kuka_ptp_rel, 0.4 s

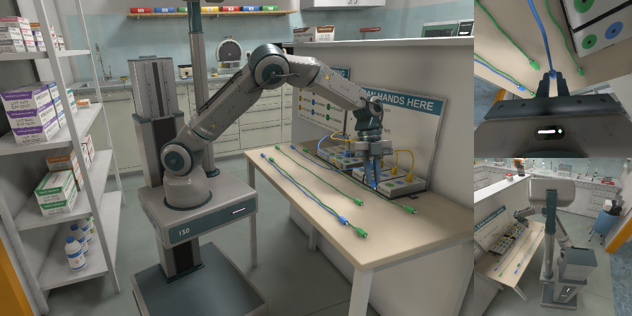R joints -42 42 28 83 -45 67 -59, 430 469 781, 33 -17 -93, 57 82 6, 14. Torso joints 320. Base. Camera 884 -295 1193, -79 48 -37, 53 84 -5

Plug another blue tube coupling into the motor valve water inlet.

PTP_REL {A1 8.49, A2 -0.75, A3 6.08, A4 -1.39, A5 16.04, A6 -2.39, A7 1.37}
GRIP(0.0)
